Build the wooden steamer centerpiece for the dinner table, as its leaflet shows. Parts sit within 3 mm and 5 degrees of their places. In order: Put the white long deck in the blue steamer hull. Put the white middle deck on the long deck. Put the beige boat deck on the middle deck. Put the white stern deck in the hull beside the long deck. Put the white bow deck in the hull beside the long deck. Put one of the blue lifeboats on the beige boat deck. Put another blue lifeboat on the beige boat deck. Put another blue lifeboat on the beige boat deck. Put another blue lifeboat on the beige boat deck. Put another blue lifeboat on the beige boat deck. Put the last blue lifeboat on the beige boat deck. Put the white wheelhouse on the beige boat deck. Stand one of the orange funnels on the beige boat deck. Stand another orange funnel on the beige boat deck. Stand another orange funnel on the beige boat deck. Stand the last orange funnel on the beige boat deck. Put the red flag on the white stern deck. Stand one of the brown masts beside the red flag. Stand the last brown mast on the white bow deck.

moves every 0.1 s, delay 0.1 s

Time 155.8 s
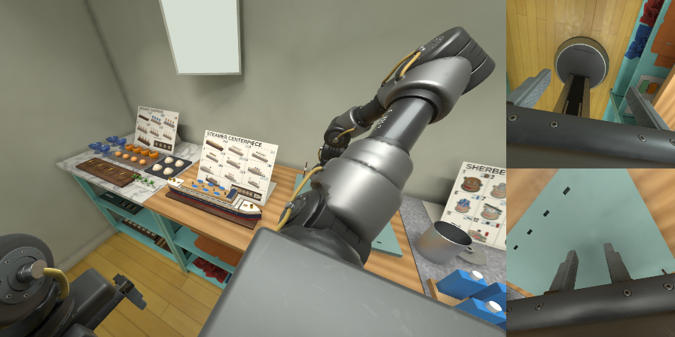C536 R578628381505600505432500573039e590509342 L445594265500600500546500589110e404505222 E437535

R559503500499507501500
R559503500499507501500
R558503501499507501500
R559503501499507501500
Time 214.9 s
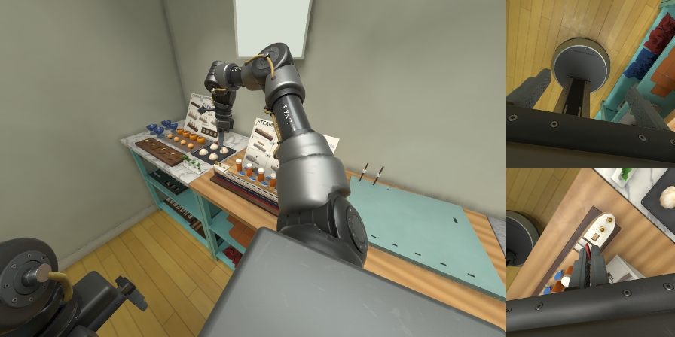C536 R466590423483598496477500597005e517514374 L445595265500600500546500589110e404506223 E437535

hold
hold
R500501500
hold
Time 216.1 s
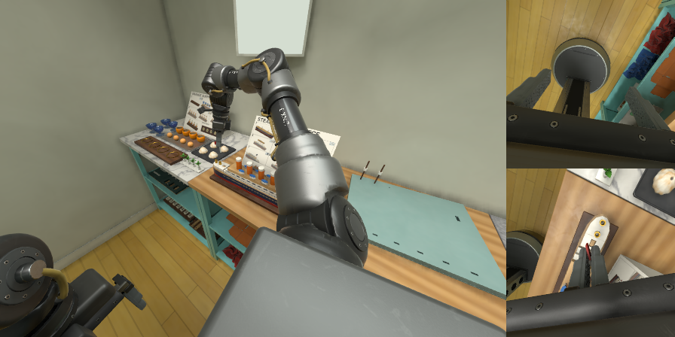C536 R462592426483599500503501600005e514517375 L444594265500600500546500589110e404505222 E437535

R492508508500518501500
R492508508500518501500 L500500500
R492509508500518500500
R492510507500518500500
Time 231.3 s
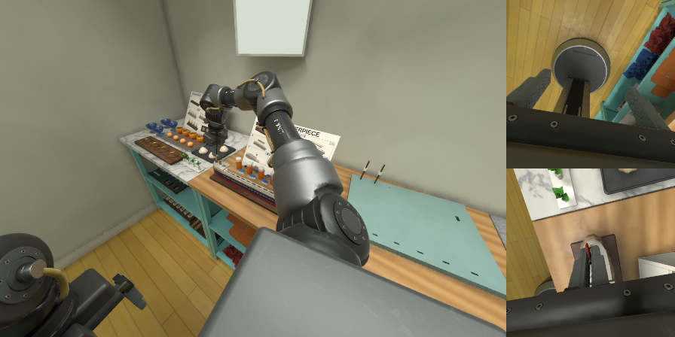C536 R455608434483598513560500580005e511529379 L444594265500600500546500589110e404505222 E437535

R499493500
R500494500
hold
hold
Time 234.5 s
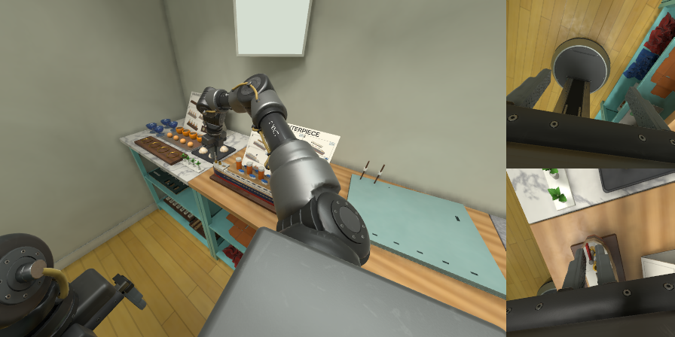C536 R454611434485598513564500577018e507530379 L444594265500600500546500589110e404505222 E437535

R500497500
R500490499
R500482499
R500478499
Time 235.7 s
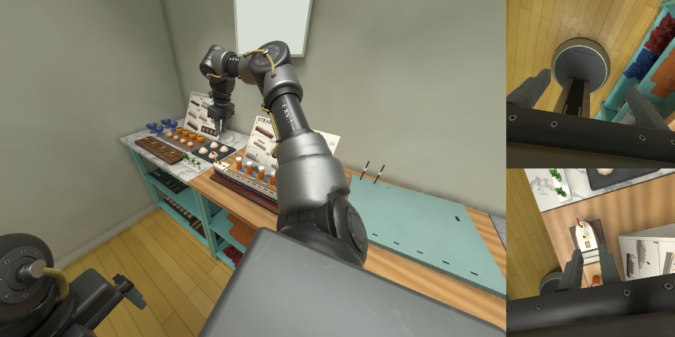C536 R468578433484598513563500578024e515513373 L444594266500600500546500589110e404505222 E437535

R556485493e548480489
R557489493499499499500e548487489
R558492493499499499500e546490489
R558494494e544491487
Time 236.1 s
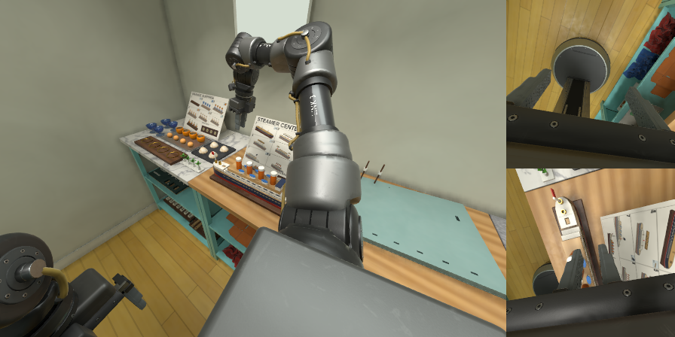C536 R491572430484598512562500579024e535505369 L444594266500600500546500589110e404505222 E437535

R558495494500498499500e541491484
R558494493e537494485
R558493493e533492482
R557493493499499499500e529491481
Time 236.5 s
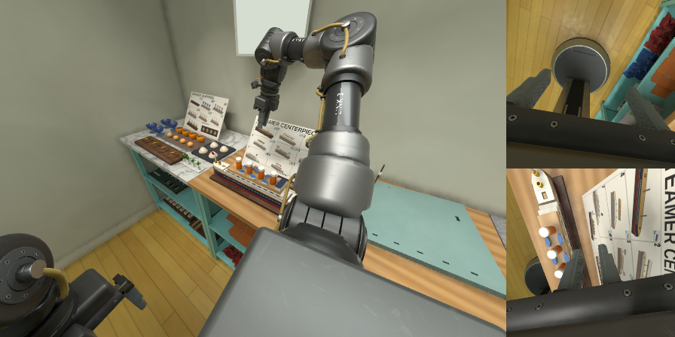C536 R515569427484598512560500580024e553502363 L444594265500600500546500589110e404505222 E437535

R558493493e527492481
R558493494500498499500
R558493494
R558493494500499499500
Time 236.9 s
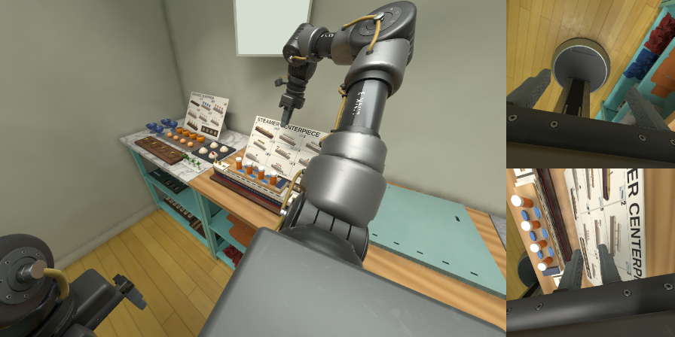C536 R539567424484598511558500582024e565500355 L444595265500600500546500589110e404505222 E437535

R557493493499499499500
R558493493
R558493494500499499500
R558493494500498499500
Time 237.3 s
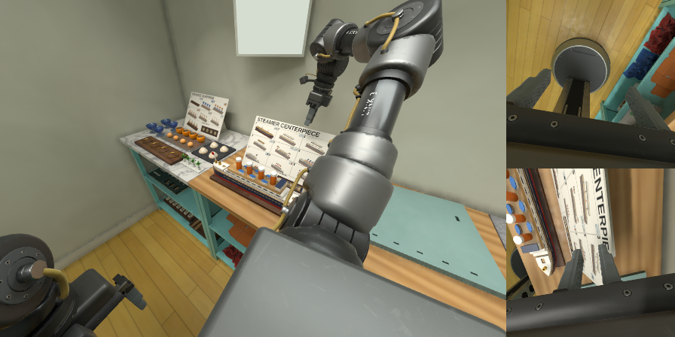C536 R562564421484598510557500582024e572499350 L444595265500600500546500589110e404505222 E437535

R558493494
R557493494500499499500
R557494494500499499500
R557494494500499499500
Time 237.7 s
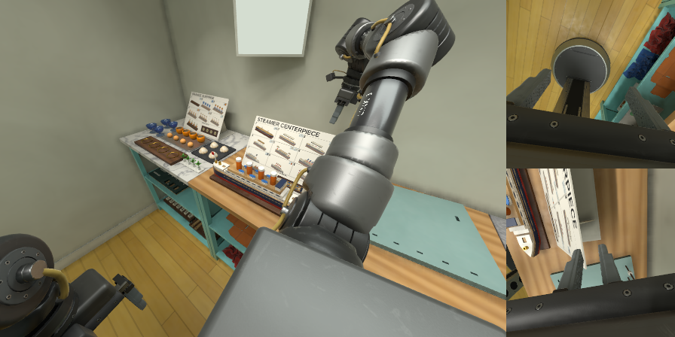C536 R586561419484598510555500584024e573499349 L444595265500600500546500589110e404505222 E437535

R558495494500499499500
R558496494500499499500
R557500494500498499500
R557507494
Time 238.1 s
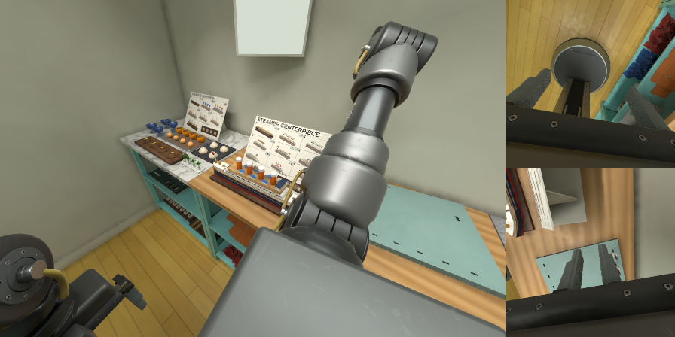C536 R610559416484598510553500585024e573505355 L444595265500600500546500589110e404505222 E437535

R553518494500499499500
R546532495
R537543497500499499500
R526552498
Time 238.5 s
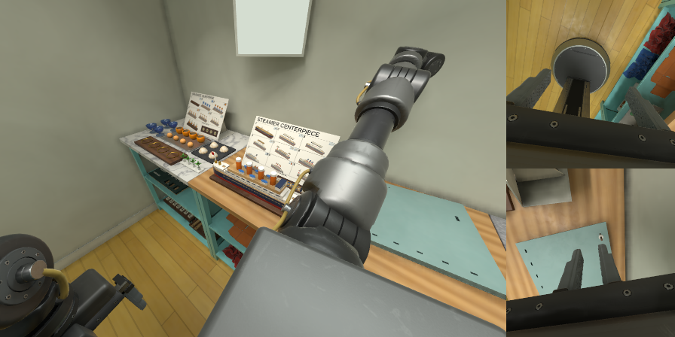C536 R630568413485598509552500586024e583521358 L444594265500600500546500589110e404505222 E437535

R516555500
R508554500
R502550501
R500537501
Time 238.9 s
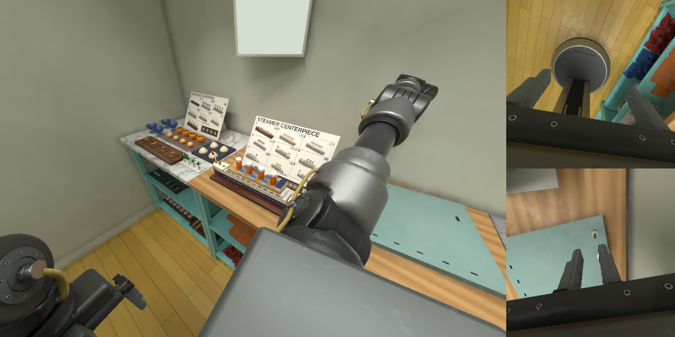C536 R637590413485598509551500586024e589532357 L444595265500600500546500589110e404505222 E437535

R500524500
R500511500
R499503500
hold
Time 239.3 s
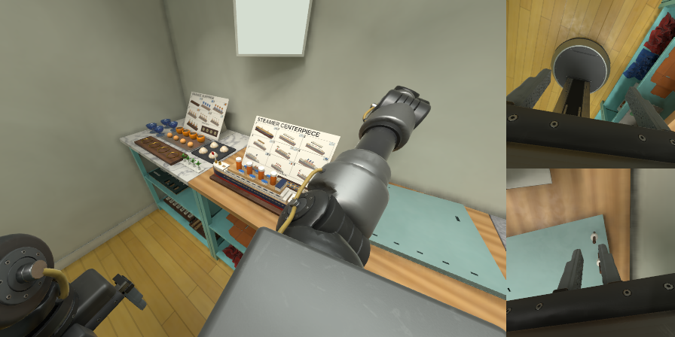C536 R637598413485598509551500586024e590535357 L444595265500600500546500589110e404505222 E437535

hold
R508500496
R517500493
R525500490
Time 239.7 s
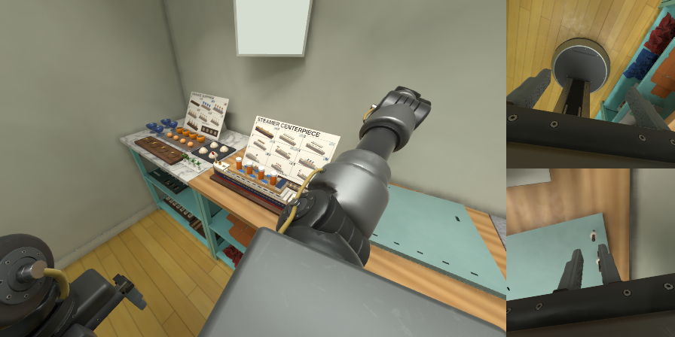C536 R639598412485599509551500586024e591536357 L445595265500600500546500589110e404505222 E437535

R527500489
R523499490
R514500493
R507500496
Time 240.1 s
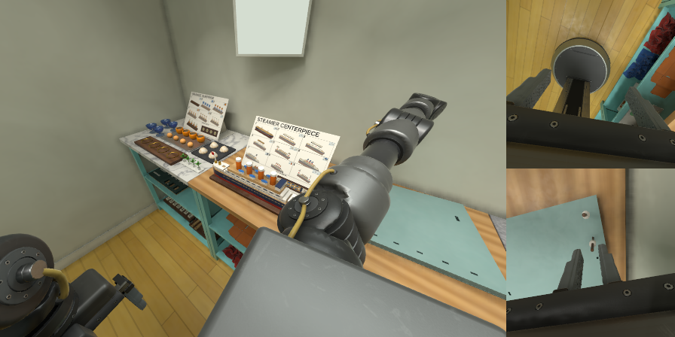C536 R648598408485598509551500586024e596545354 L444594265500600500546500589110e404505222 E437535

hold
hold
R500499500
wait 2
R492499505e495487503
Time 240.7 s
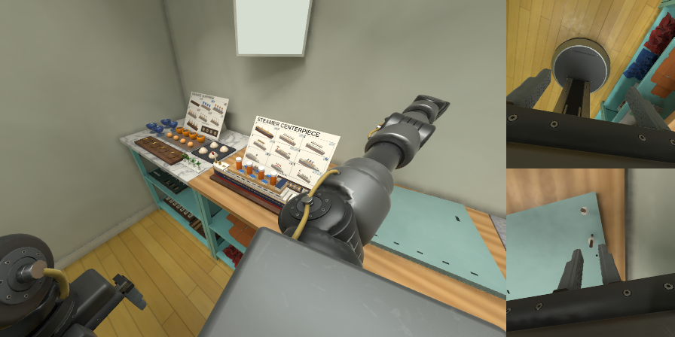C536 R649598408485599509551500586024e597547353 L444595265500600500546500589110e404505222 E437535

R483500510e490474505
R474500514e487469507
R472499515e487473506
R477499513e490482505
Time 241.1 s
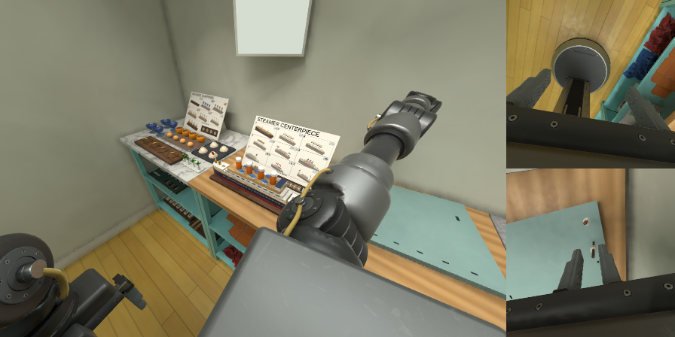C536 R643598411485599509551500586024e594539355 L444594265500600500546500589110e404505222 E437535

R484500509e493489503
R492500505500500500500e497494501
hold
hold
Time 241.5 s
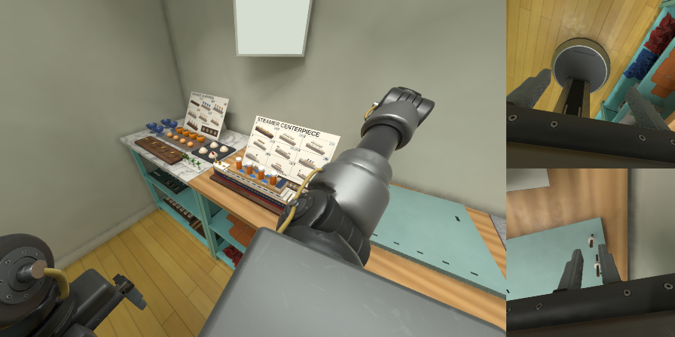C536 R636598415486599509551500586024e591533356 L444594265500600500546500589110e404505222 E437535

hold
hold
R501509499
R501518499
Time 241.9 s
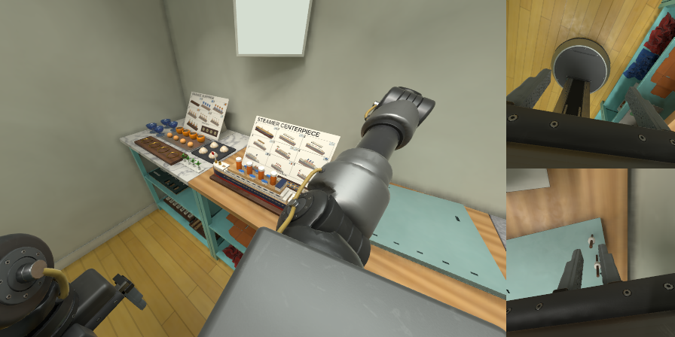C536 R636598415486599509551500586024e591533356 L444594265500600500546500589110e404505222 E437535

R500525499
R500527499
R499526499
R500523500
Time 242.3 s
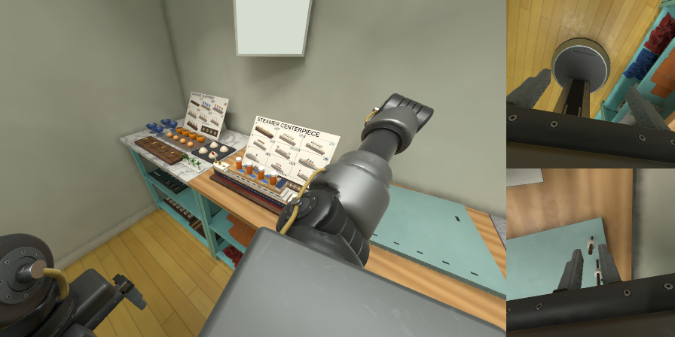C536 R636609415485599509551500586024e592537356 L444594265500600500546500589110e404505222 E437535

R500517500
R500511500
R500505499
hold
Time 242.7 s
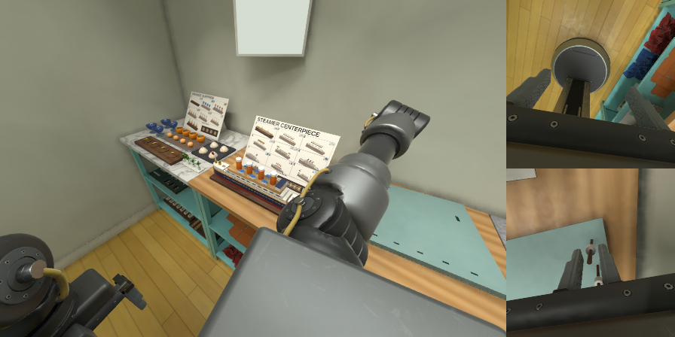C536 R636615415486599509551500586024e593541356 L444594265500600500546500589110e404505222 E437535

hold
R500499500500499500476
R500500500
hold
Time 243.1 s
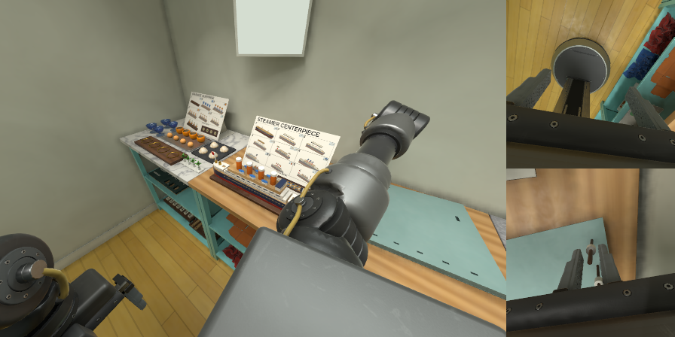C536 R636615415486599509551500586024e593541356 L444594265500600500546500589110e404505222 E437535

hold
hold
hold
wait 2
R500492500
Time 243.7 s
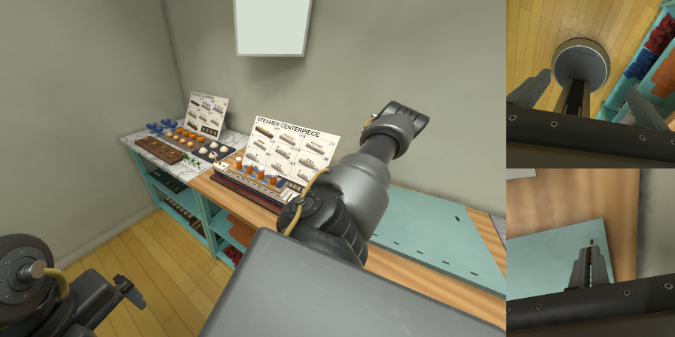C536 R636616415486599509551500586005e593542357 L444594265500600500546500589110e404505222 E437535

R499484499
R493478492500501500500
R484477485
R472478475
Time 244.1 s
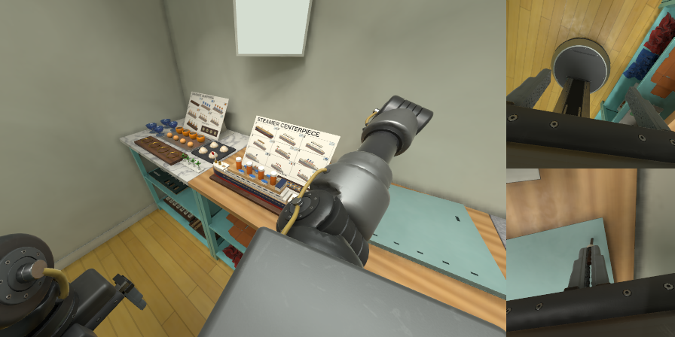C536 R635611414486599509551500586005e593536355 L444594265500600500546500589110e404505222 E437535

R462481468
R457483465
R456485464499501501500
R457487464e499463461
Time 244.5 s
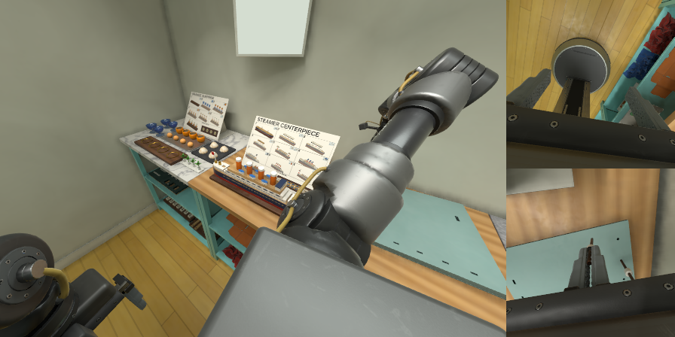C536 R621603403486599509551499586005e595513340 L444594266500600500546500589110e404505222 E437535

R459489465
R467491472
R476494481
R481496488500501501500e507499484
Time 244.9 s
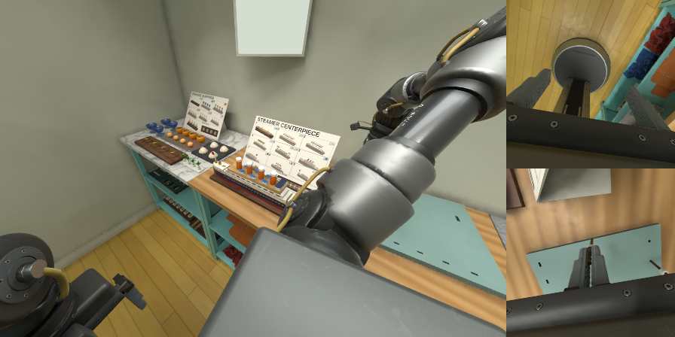C536 R605598390486599509552499585005e594500326 L444594266500600500546500589110e404505222 E437535

R481497490e524518479
R480496488e541543476
R471492483499500500500e539548479
R459489479e526538487
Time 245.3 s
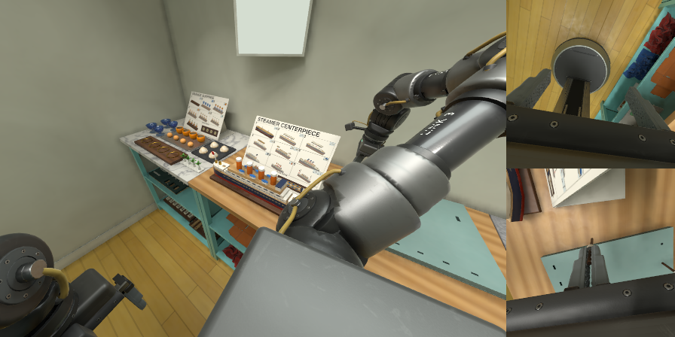C536 R597596385486599510553499585005e603507316 L445594265500600500546500589110e404505222 E437535

R450487482499501500500e511518496
R446487487499501500500
R444487493499501500500
R443487498
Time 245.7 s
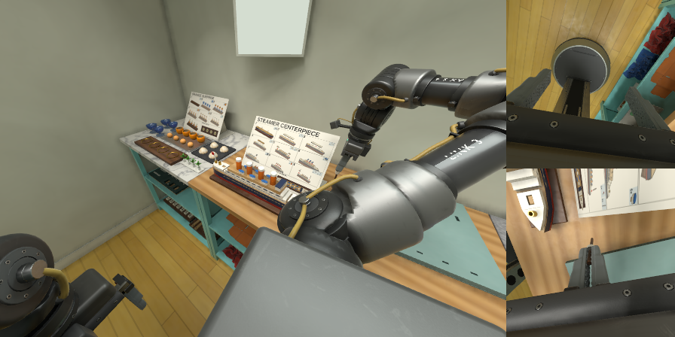C536 R578591378487599509554499584005e609516313 L444595266500600500546500589110e404505222 E437535

R444488505499501501500
R445488510
R445489516
R447489520500501501500
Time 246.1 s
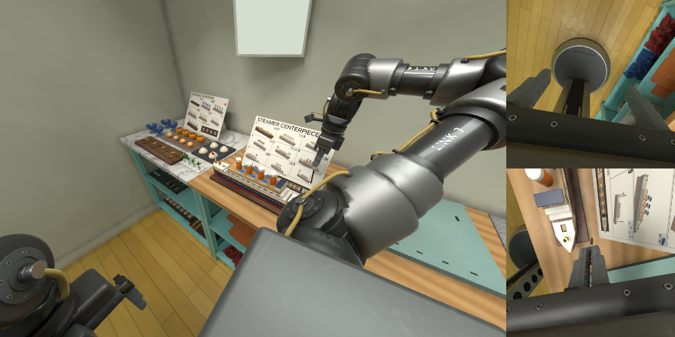C536 R556586379487599509555499584005e603512324 L444595265500600500546500589110e404505223 E437535

R449489523e467488538
R450489525e463486536
R450489526
R450489527500501500500
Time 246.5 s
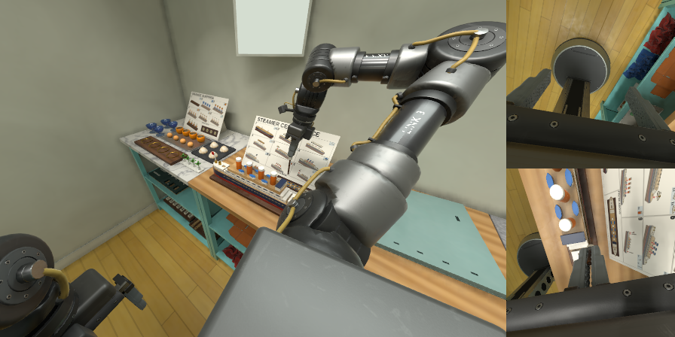C536 R535581388487599509556500583005e589507340 L444594265500600500546500589110e404505222 E437535

R451489527
R451489527
R451488526501501501500
R451488526
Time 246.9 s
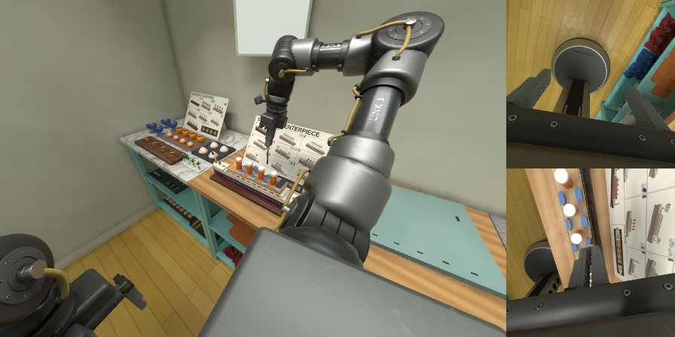C536 R514576400488599508556500583005e571502354 L444594265500600500546500589110e404505222 E437535

R452488526
R452489527
R450489528
R450491527500501500500
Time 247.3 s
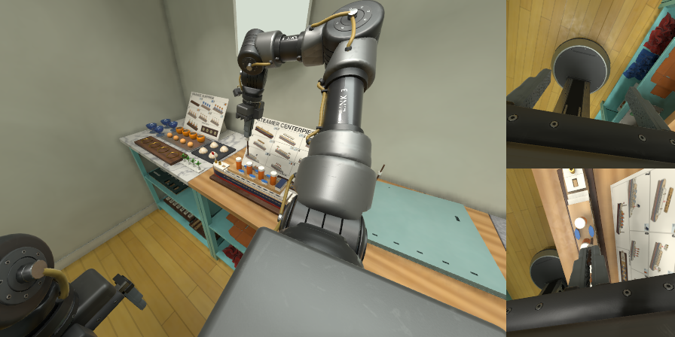C536 R494572411488599508557500582005e549498361 L444594265500600500546500589110e404505222 E437535

R451496527
R451503527
R455516525
R462529522501501501500
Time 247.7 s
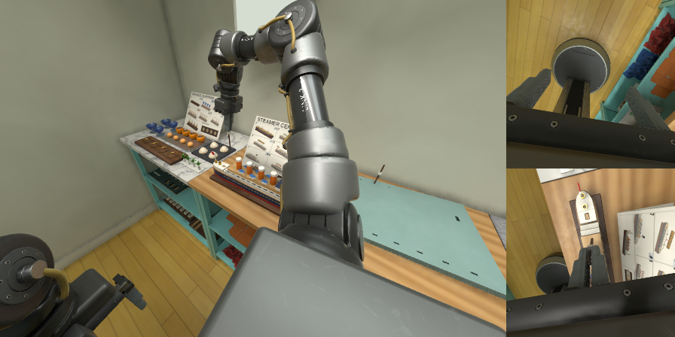C536 R474571422488599508558501581005e522498365 L444594266500600500546500589110e404505222 E437535

R473539516
R484542510
R493535505
R498524502
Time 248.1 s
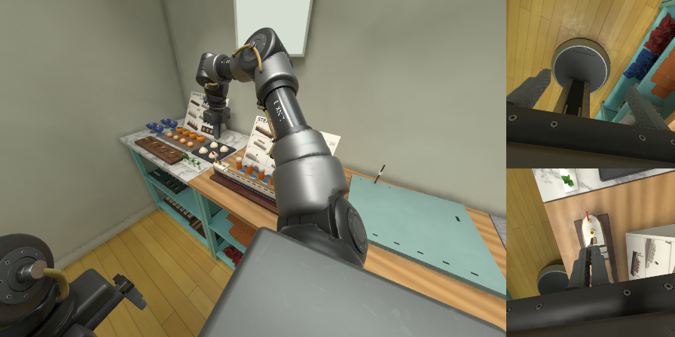C536 R462586428488599508559501581005e510509370 L445594265500600500546500589110e404505222 E437535

R499511500
R500503500
hold
hold
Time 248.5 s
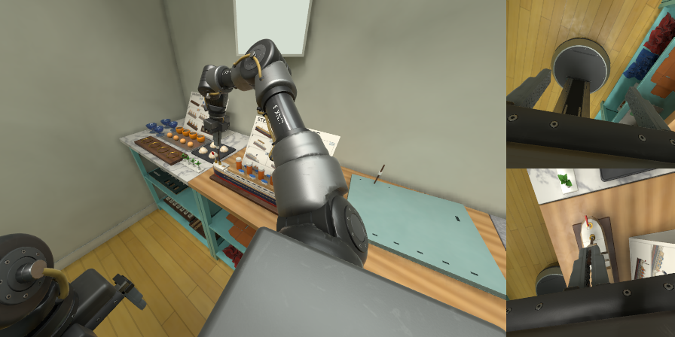C536 R461592429487599509559501581005e510512372 L444594265500600500546500589110e404505222 E437535

hold
R500500499
R500502499501500500500
R500504499
R500504500
R500504500
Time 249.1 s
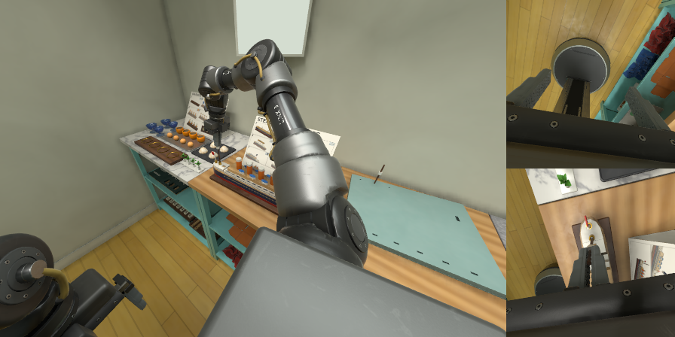C536 R461593429487599510559500581005e511512372 L444594265500600500546500589110e404505222 E437535

R500505500
R500505499
R500505500
R500505500
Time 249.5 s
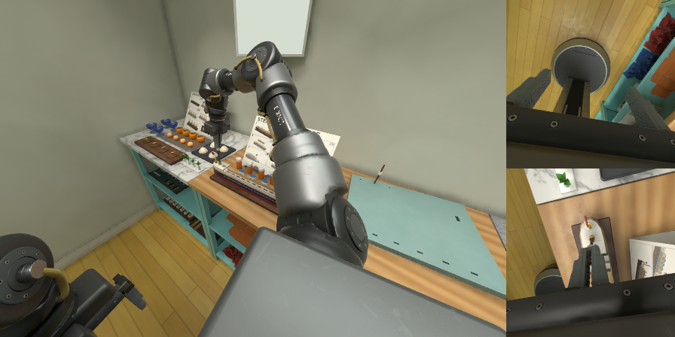C536 R461595429487599509559500581005e511513373 L444594265500600500546500589110e404505222 E437535

R499505500
R499504500
R500503500
R500503500
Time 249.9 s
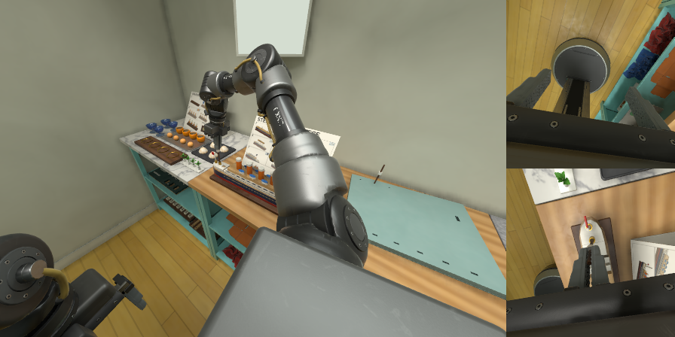C536 R461597429487599509559500581005e511514373 L444594265500600500546500589110e404505222 E437535

hold
hold
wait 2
R500500500500499500522
hold
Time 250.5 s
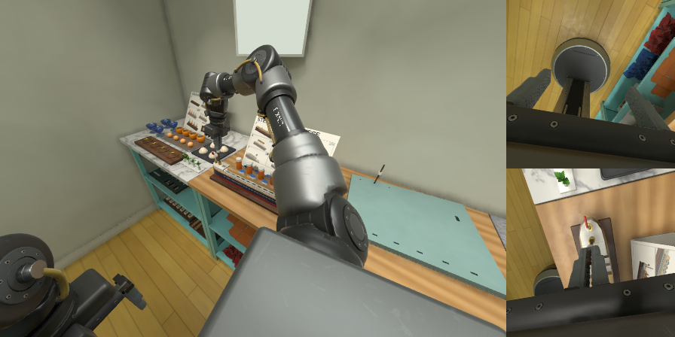C536 R461598429487599509559500581005e511515374 L444594265500600500546500589110e404505222 E437535

hold
hold
R500500500
hold
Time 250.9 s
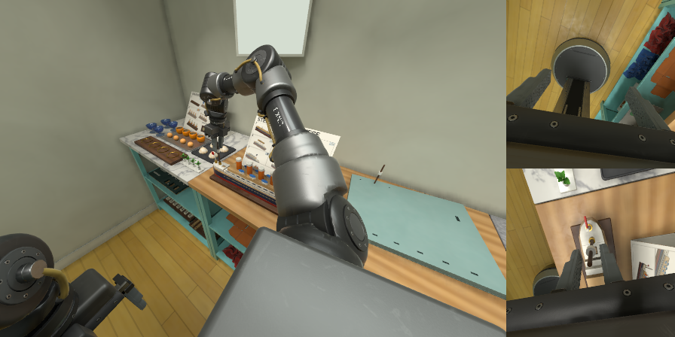C536 R461598429487599509558500581027e511515374 L444594265500600500546500589110e404505222 E437535

R500499500
R500496500
R500493500
R500493499
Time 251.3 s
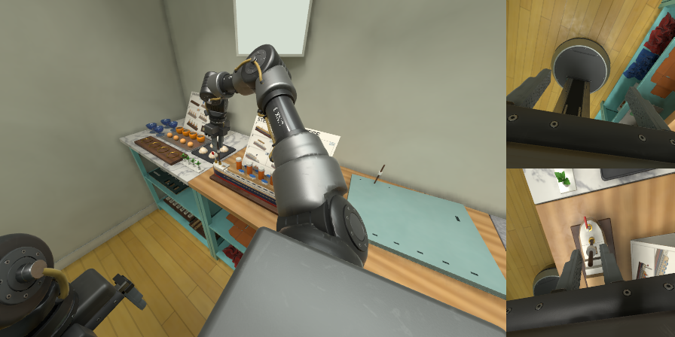C536 R461597429487599509558500581027e511515373 L444594265500600500546500589110e404505222 E437535

R500493499
R500493500
R500494500
hold
